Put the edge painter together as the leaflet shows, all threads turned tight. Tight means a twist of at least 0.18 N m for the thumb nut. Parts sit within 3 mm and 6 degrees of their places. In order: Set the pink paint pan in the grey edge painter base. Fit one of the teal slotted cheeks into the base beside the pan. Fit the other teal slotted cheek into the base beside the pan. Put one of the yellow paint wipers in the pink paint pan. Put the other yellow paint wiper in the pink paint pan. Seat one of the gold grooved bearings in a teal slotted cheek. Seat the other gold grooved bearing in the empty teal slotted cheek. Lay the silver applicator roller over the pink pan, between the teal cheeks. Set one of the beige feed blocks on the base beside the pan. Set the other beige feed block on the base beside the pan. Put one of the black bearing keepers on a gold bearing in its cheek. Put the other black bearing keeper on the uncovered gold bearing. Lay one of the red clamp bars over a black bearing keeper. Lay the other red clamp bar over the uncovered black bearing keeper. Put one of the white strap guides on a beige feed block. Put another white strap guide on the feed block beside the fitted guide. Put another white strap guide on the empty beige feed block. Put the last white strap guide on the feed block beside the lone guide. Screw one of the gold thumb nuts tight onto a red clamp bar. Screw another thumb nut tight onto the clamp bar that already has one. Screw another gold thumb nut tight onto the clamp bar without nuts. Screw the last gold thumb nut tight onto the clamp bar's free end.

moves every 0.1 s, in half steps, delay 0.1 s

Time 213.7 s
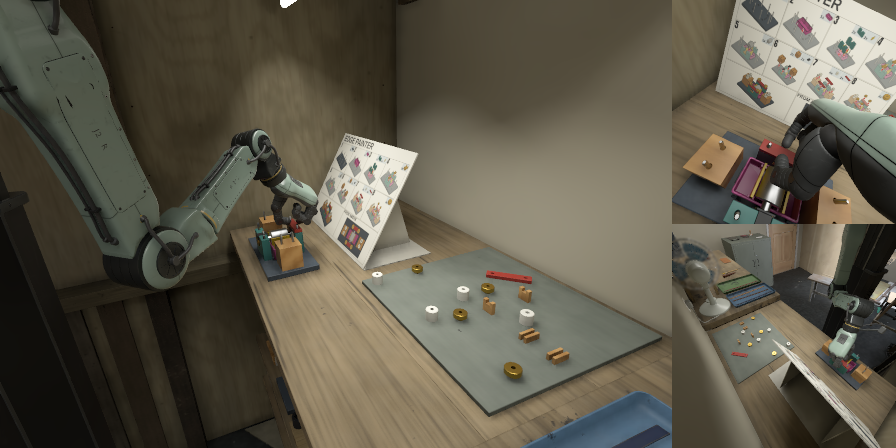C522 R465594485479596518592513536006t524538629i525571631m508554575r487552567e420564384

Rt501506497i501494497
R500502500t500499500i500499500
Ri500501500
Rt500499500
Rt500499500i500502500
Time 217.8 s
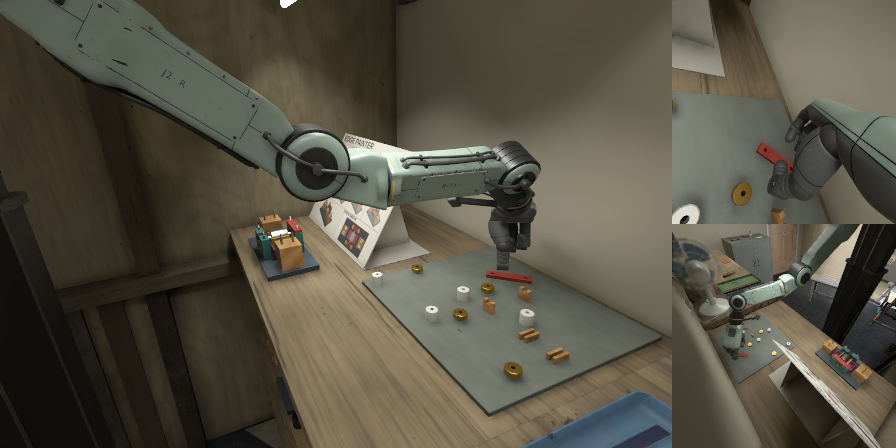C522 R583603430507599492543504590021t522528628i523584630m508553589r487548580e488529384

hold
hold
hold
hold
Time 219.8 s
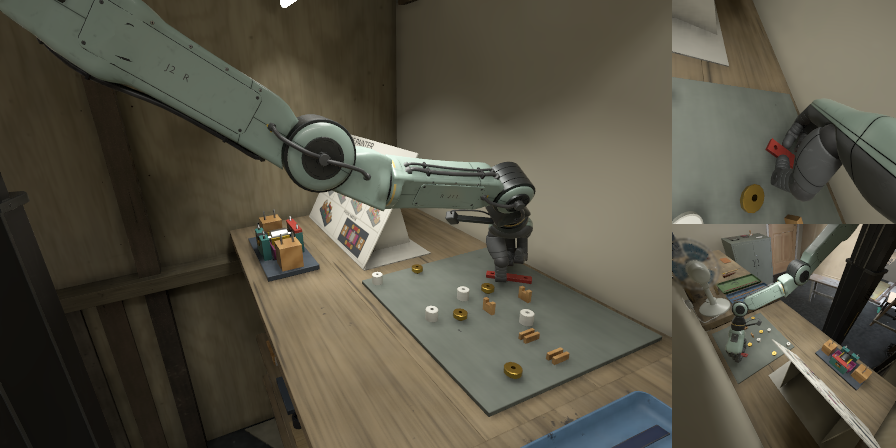C522 R583610431508599492543503590006t522537629i525571631m508553586r487549577e490527385

Rm500500496r500500497
Rm500500496r500500497
R500498500m500500496r500501497
R498488499m500500496r500501497
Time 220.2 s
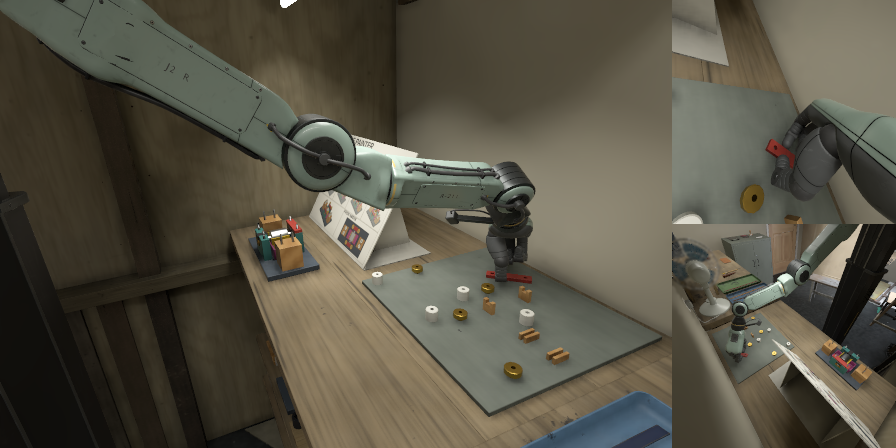C522 R583610431508599492543503590006t522537629i524571631m508553581r487548573e490528385

R496474499
R485468500500502500500i502489495m500501497r500501497
R471470499500504500500
R463472497500506500500
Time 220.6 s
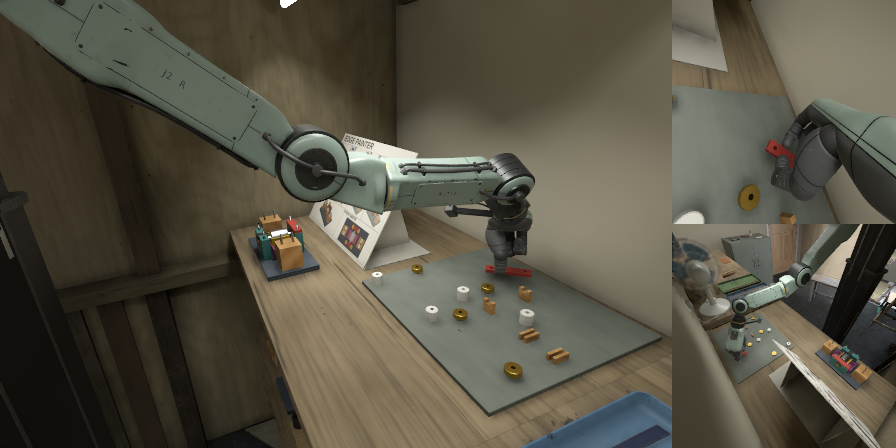C522 R580605431508599492544503590006t522537629i525570631m508553577r487550569e483535384

R459472497499506502500m500500499r500501498
R449476496499506502500
R440480497499508502500
R434482497499510502500
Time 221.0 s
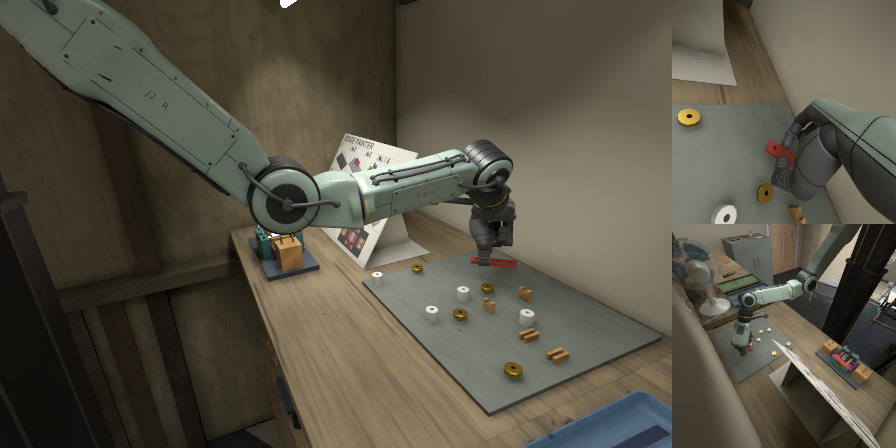C522 R570599430508599492549503587006t522537629i525570631m508554576r486551567e471546382

R425480499499510502500
R415482498499512502500
R406484499499514502500
R394484503499514502500
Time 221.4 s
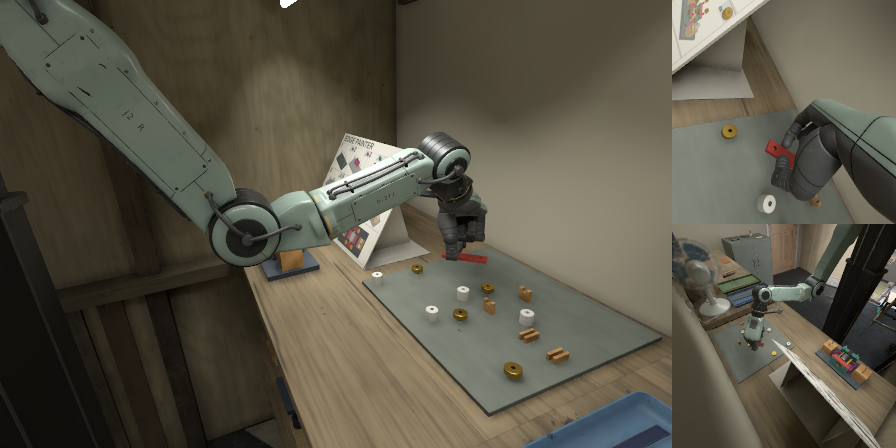C522 R552595429507599491556503583006t522537629i525570631m508554576r486551567e454556379

R384484507499516502500
R381484510499516502500
R383482517499516504500
R386482522499518504500
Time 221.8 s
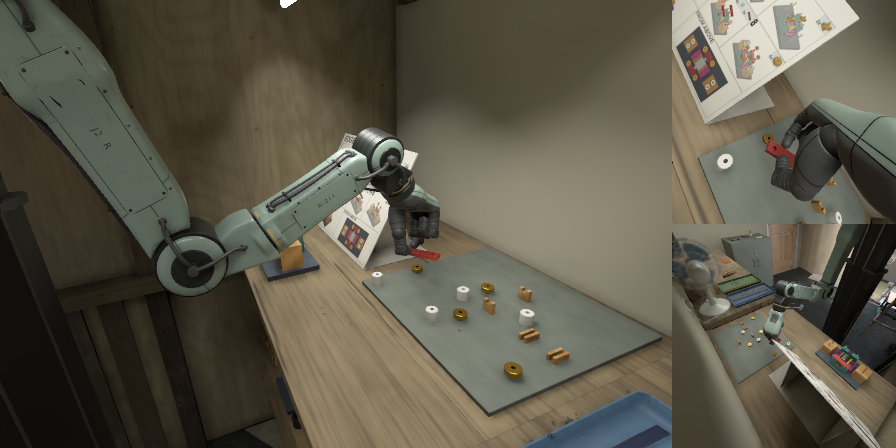C522 R527591431506599491566503575006t522537629i525570631m508554576r486551567e433564375

R388484529499518502500
R388482535499516502500
R390482540499516504500
R397484545499516504500
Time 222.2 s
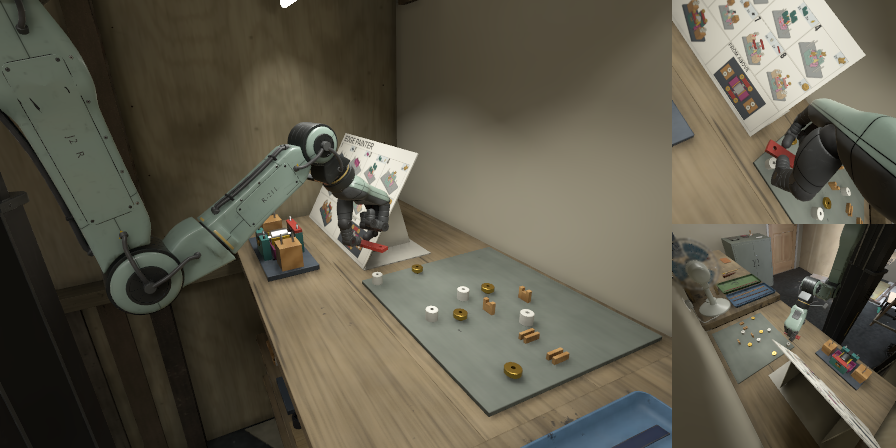C522 R502587437504599490575504566006t522537629i525570631m508554576r486551567e419566371

R402484548499516502500
R407484554501516503500
R409484559501514504500
R410484563499514504500
